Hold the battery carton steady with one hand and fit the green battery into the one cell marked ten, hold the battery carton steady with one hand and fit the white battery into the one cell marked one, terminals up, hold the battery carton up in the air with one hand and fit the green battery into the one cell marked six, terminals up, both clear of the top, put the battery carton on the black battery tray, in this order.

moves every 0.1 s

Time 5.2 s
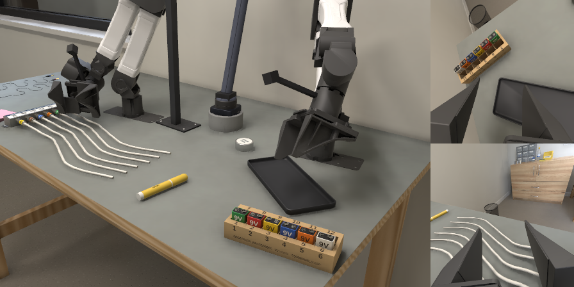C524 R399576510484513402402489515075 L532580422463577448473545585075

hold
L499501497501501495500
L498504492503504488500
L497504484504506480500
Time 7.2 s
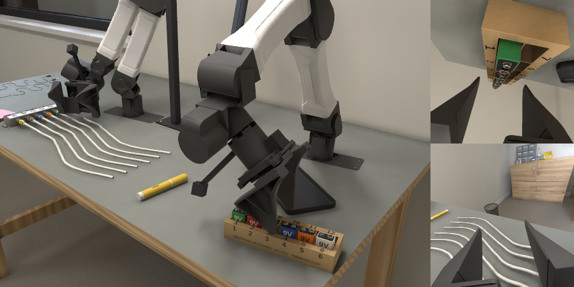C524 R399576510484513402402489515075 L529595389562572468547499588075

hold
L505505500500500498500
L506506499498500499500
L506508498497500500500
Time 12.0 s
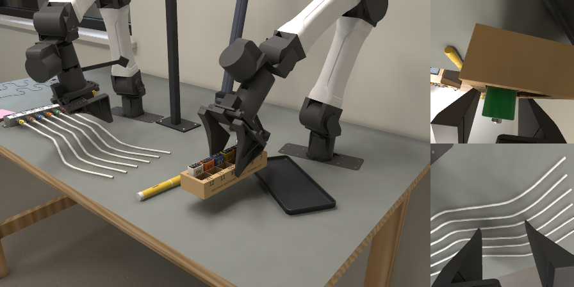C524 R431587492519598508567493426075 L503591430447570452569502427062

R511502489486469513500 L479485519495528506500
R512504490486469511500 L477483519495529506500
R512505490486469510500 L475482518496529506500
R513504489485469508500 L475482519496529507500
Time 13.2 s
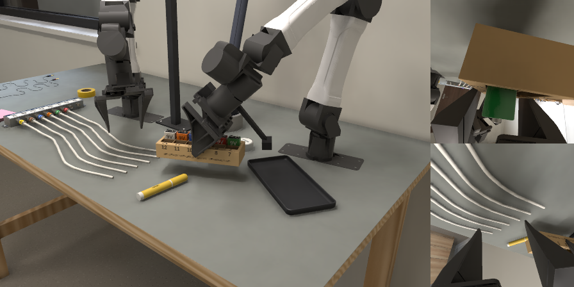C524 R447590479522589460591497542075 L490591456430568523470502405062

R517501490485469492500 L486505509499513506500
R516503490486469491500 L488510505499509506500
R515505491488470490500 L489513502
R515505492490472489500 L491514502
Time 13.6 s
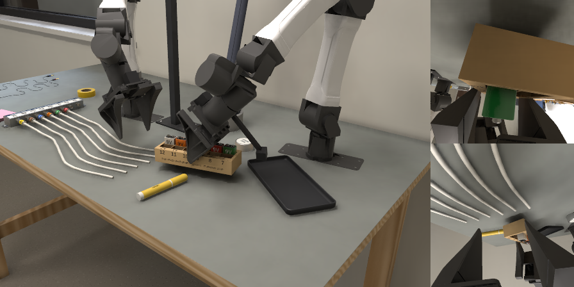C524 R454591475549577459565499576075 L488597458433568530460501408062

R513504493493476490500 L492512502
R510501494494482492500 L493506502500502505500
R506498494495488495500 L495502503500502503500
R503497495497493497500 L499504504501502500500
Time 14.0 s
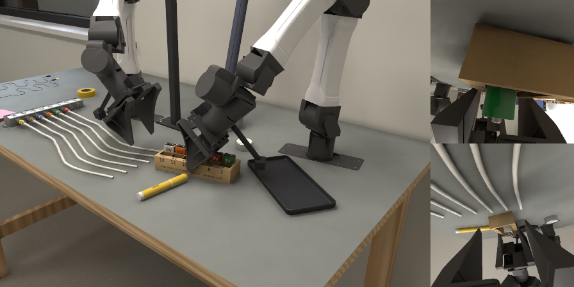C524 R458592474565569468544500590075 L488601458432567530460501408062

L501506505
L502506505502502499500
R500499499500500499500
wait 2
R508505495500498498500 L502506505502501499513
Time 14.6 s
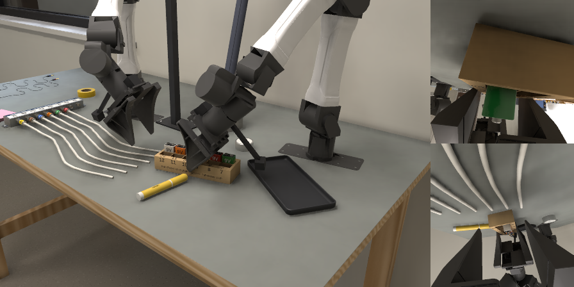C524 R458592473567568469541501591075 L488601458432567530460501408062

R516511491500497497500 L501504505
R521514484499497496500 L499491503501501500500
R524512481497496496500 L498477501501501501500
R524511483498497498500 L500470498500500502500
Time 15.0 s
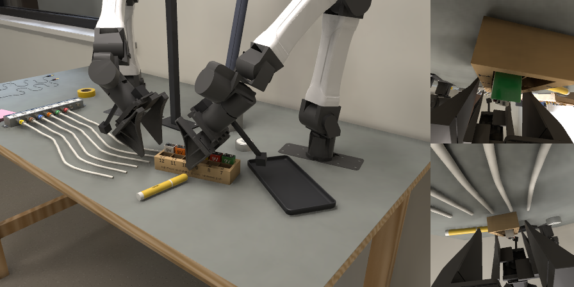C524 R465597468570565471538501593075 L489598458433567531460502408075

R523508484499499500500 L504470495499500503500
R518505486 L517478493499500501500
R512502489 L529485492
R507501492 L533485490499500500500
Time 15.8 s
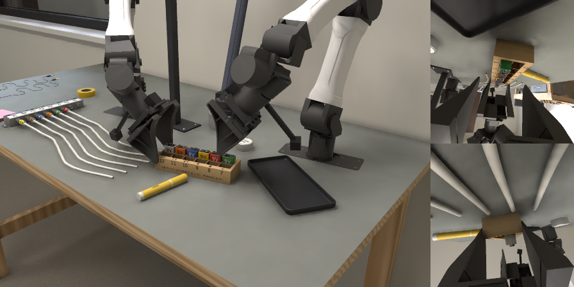C524 R472600465570565472537500593062 L506588453433569528462501408075

R501499495499500500490
R501499495499500501490
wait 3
L500506499501501501460
L502518499503501501460
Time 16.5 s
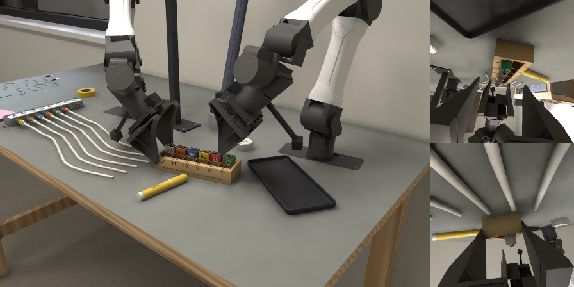C524 R472600465570565472537500593062 L506588452433569529461501408075

L502522500503501500460
L502518502503501500477
L500510502
L501507501
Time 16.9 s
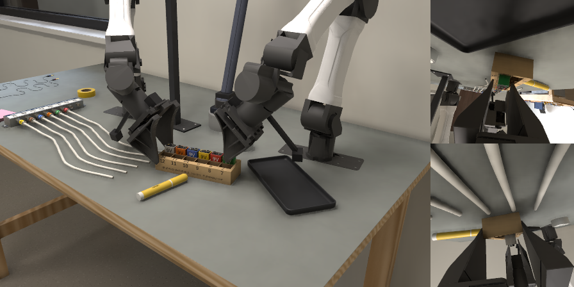C524 R472600465570565472537500593062 L507594452433568531461503408029

hold
hold
L499502501
L499502501500500501479
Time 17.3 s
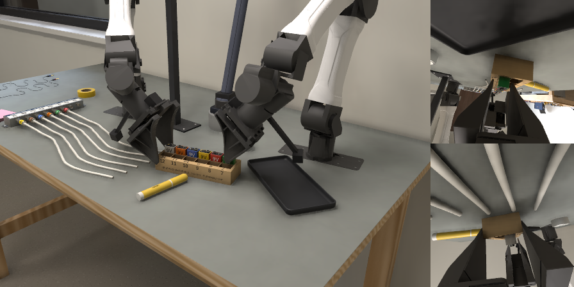C524 R472600465570565472537500593062 L507595452433568531461503408029

hold
hold
hold
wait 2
L500491499499500501500
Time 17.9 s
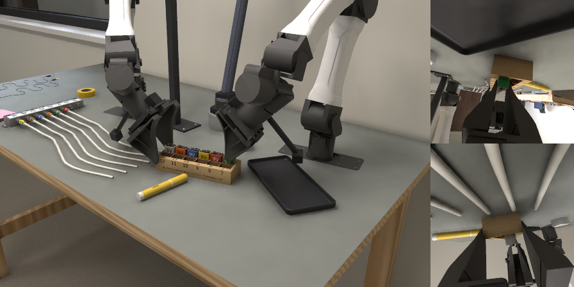C524 R472600465570565472537500593062 L507595452433568531461503408016

L499480498498500501500
L498470498
L497466497499500502500
L498466497
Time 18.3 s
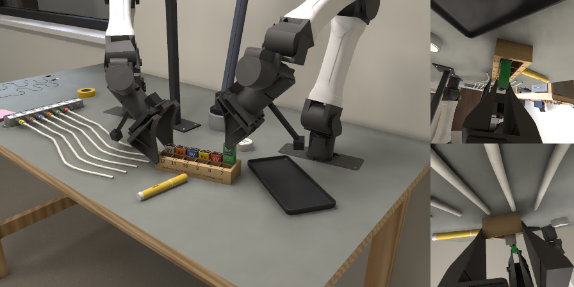C524 R472600465570565472537500593062 L507586452433568530461503408016

L499468499
L500471499
L499475499
L495482498498500501500
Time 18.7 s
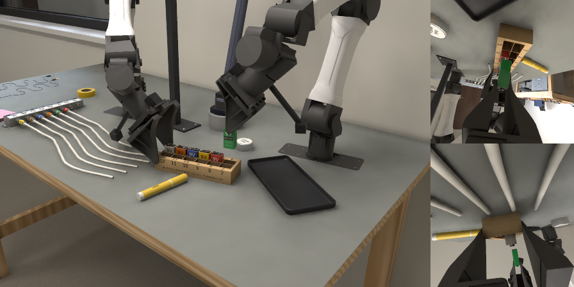C524 R472600465570565472537500593062 L507578452433568531461503408016

L488487499496500500500
L475493502493500498500
L462497506491501498500
L454500507490500498500
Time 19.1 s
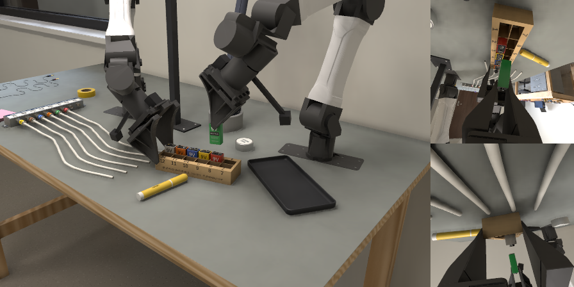C524 R472600465570565472537500593062 L497577454436573525460497408016

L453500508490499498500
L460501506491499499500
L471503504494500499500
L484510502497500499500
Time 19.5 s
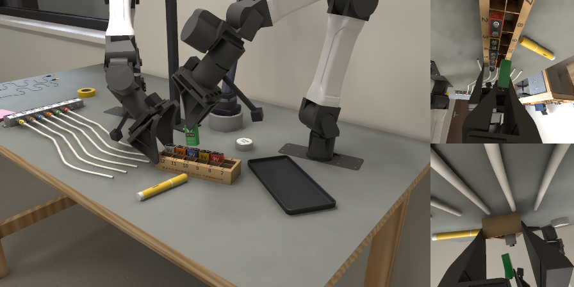C524 R472600465570565472537500593062 L485579457440577519460491409016

L492515501
L496511500499500501500
hold
hold
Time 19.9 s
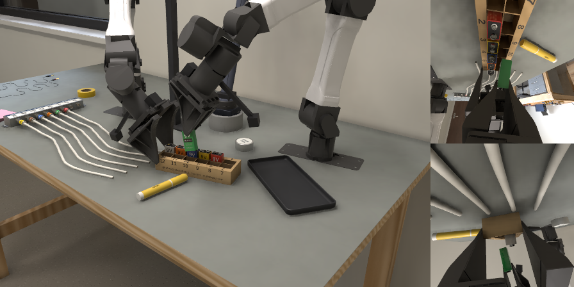C524 R472600465570565472537500593062 L484582457439577518460490409016

L499500499501500503500
L499497498503501507500
L499495499504502509500
L499493498503501510500
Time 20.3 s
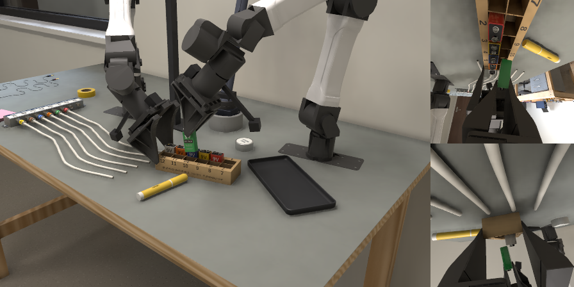C524 R472600465570565472537500593062 L485582457435573522460492409016

L498493499503501509500
L498494499502501507500
L498496499501501505500
hold
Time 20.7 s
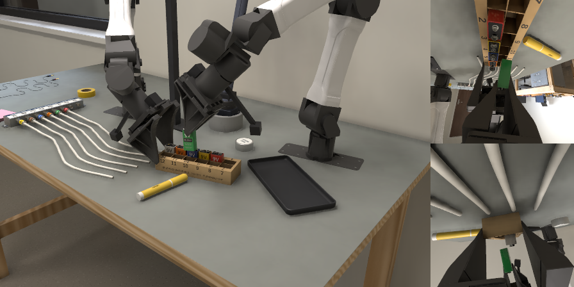C524 R472600465570565472537500593062 L485581457432569525460493409016

hold
hold
L497505501
L497514502499502503500
L497518502
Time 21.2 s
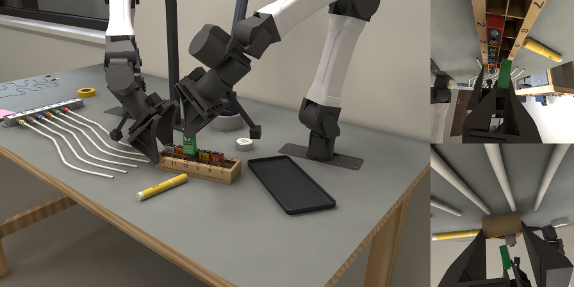C524 R472600465570565472537500593062 L485584457431568525460492409016

L497516501
L498509502499500501500
L500503503499500501500
L500501505
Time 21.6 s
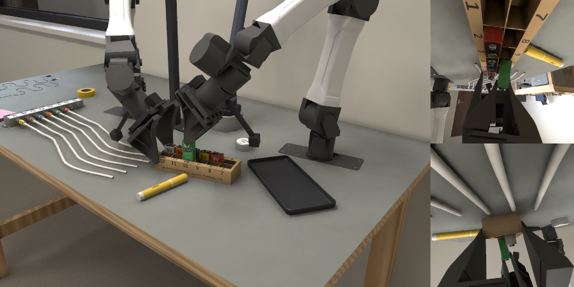C524 R472600465570565472537500593062 L484587457430568524460491409016

L501502505
L501505504503499501500
L500506500506499502500
L500506496512500505500
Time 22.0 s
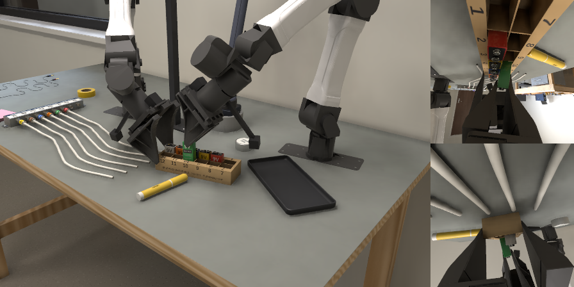C524 R472600465570565472537500593062 L484589458429566525460492408016

L500507493516501507500
L500509493513502506500
L499509497
L498509499
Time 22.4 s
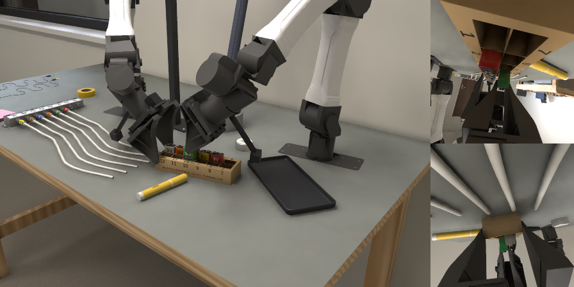C524 R472600465570565472537500593062 L485592456427558535459505409016

L498509499500500502500
L499508499
L499507499
hold
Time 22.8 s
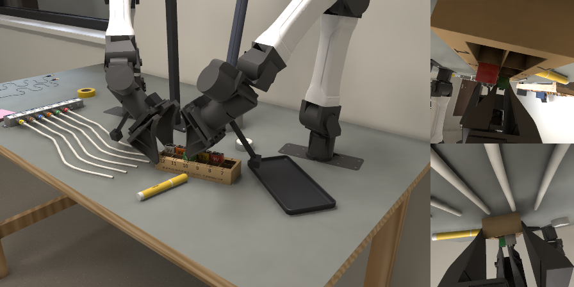C524 R472600465570565472537500593062 L485594456426557535460504409016

hold
L499503499500500501510
L499503499500500501505
hold
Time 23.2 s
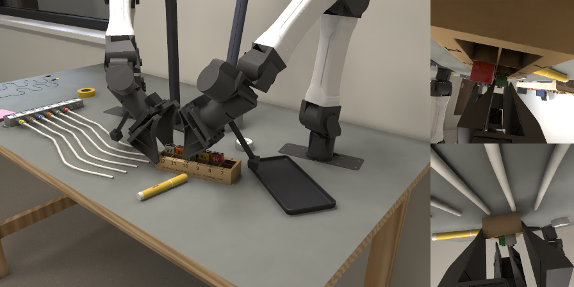C524 R472600464570565472537501593062 L484594455425556535459503409021

L502505501501500499500
L502504501
L501498501500500498500
L501492503499499498500
L500489502498499498500
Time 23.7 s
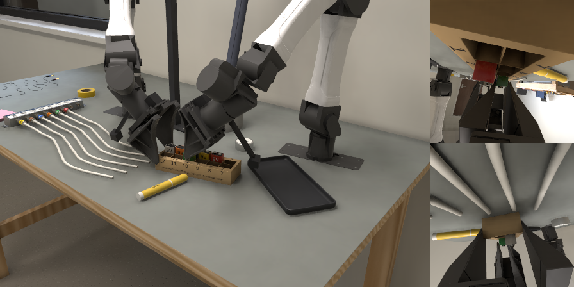C524 R472600464570565472537501593062 L485594456426558535460503409021

R500499496499500500513 L499487502
L497486502499500499500
R500499498 L495486504499500498500
R490496504 L488490510498500494500
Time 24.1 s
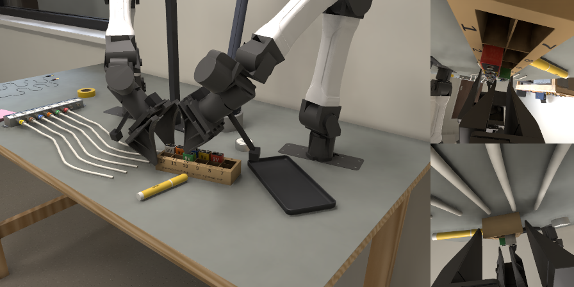C524 R472600464570565471537501593075 L484590457427560534460503409021

R479493511 L482496516496500490509
R469491516500500499500 L478500519495499487500
R468490517 L478502520495499485500
R475491514500500499500 L483502517496499487500
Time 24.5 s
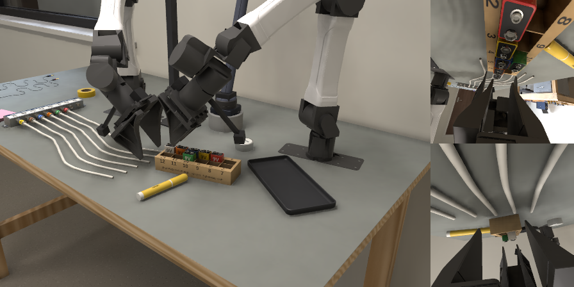C524 R461597468570565471538501593075 L476589464436571530460503408030

R483492511 L488501513497499491500
R491494507 L495500507498499494500
R497497505500500499500
hold
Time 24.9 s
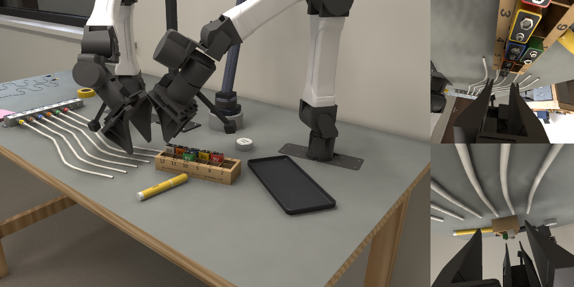C524 R457596470570565471538501593075 L473589467442577528460503408030

hold
L500510499501499499500
L500518499502499499500
L501520500
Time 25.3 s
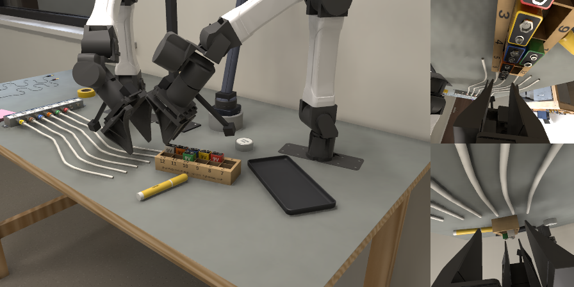C524 R457596470570565471538501593075 L473591467442576528460504408030

L502518500503499499500
L502513500
L502509500
hold
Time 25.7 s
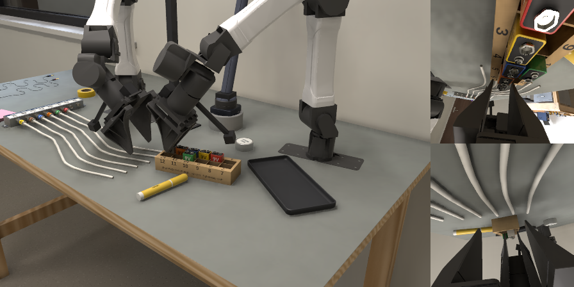C524 R457596470570565471538501593075 L473595467442576529461505408030

hold
L501505501501500499479
hold
L501504500
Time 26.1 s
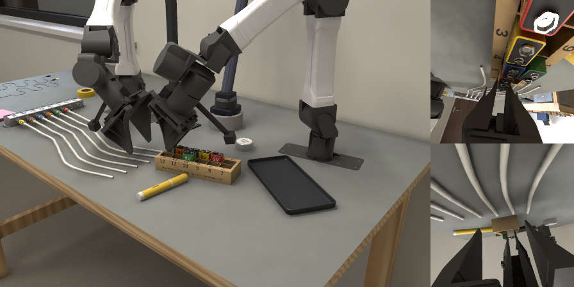C524 R457596470570565471538501593075 L473595467442576529461505408016

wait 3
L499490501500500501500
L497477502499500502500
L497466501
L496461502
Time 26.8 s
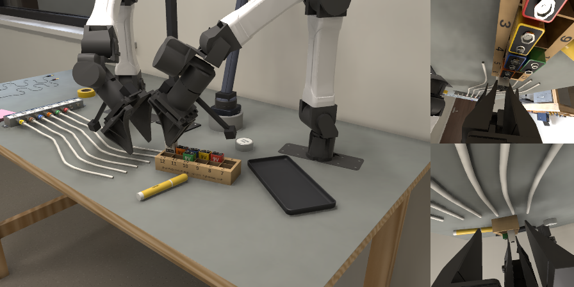C524 R457596470570565471538501593075 L473591467443577529461505408016

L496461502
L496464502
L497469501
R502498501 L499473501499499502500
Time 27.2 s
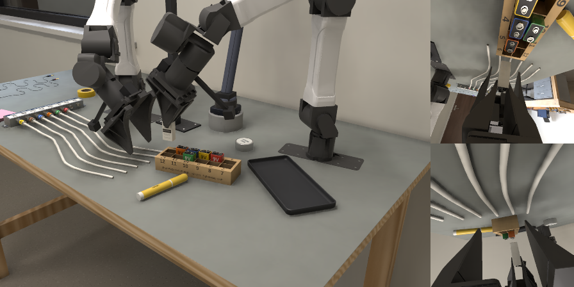C524 R457596470570565471538501593075 L472580468442576529460504408016

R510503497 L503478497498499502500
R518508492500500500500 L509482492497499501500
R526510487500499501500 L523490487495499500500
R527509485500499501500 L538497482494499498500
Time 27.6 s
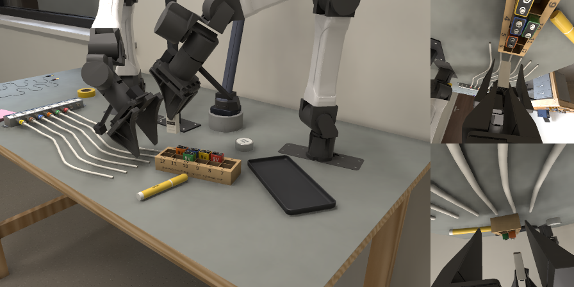C524 R463597468570565471537502593075 L476575466442577527461503408016

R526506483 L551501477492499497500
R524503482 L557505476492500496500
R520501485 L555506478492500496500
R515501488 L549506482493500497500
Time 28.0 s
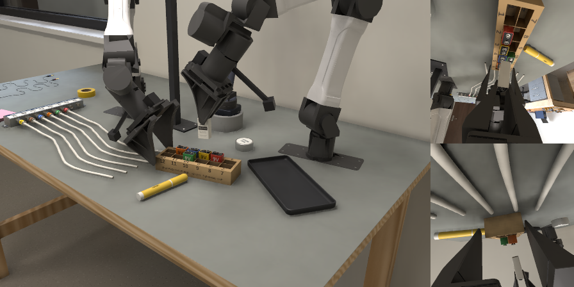C524 R472600464570565472537501593075 L495576457445581519461495408016

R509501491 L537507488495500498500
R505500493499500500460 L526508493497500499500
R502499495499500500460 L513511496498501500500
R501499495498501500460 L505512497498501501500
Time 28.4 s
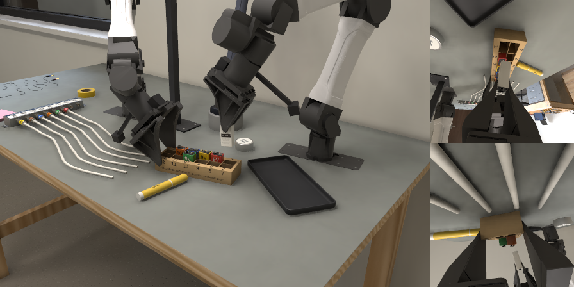C524 R474600463570565472536501593062 L506579453446583515461491408016

R502499495498501500490 L500508498499500502500
R502499495498500500490
R501499496499500500490 L498499498
hold
R502499496
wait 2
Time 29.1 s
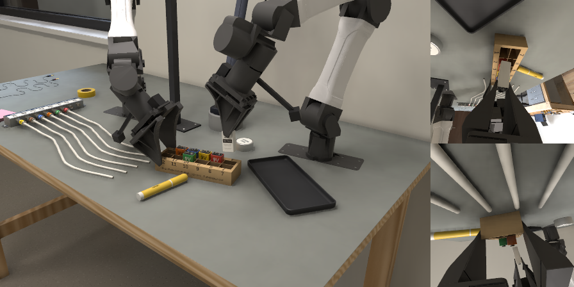C524 R474600463570565471537501593062 L506582453447583514461491408016

L498509498500500502500
L499519497501500501500
L499521497501500500500
L498517498
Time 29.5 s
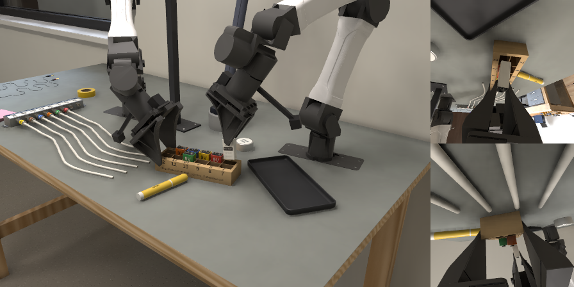C524 R474600463570565471537501593062 L506587452447584515462492408016

L499510500499500501500
L501506502
L501503503
L501504504
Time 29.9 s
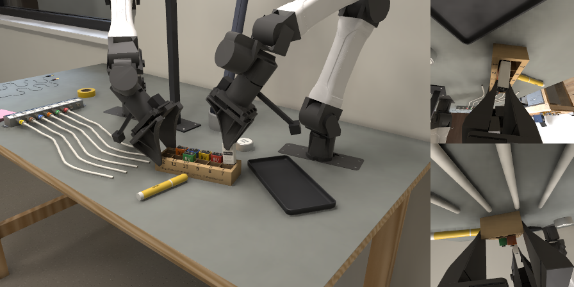C524 R474600463570565471537501593062 L506589453446583514462491408016

L499506504502500501500
L498506500505500503500
L499505496512500505500
L500505494517500507500
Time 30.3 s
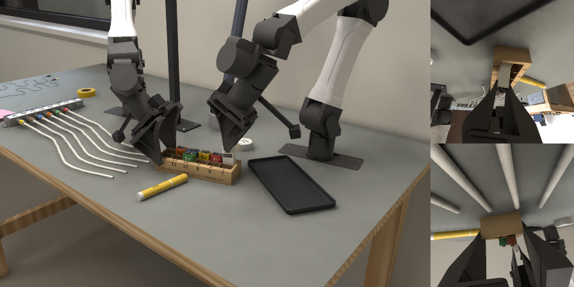C524 R474600463570565471537501593062 L506590452444581519462495408016

L500507495513500506500
L499508498
L499510499
L499511500
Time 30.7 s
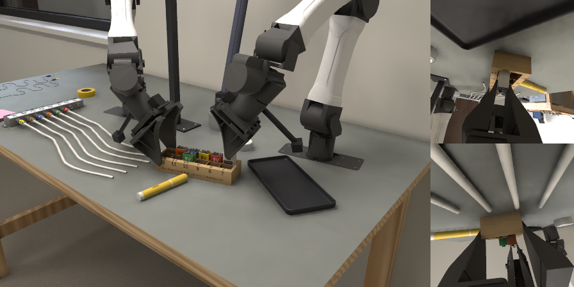C524 R474600463570565471537501593062 L507594451441576527462504407016

L499509501501501501500
L499507501
L499505500
hold
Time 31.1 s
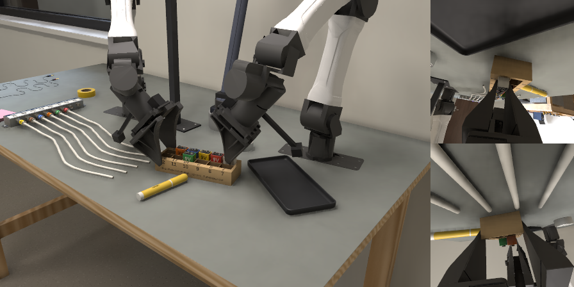C524 R474600463570565471537501593062 L507596451441576528462504408016

hold
L499503500500500501540
L499503500500500501540
L499503500500500501540
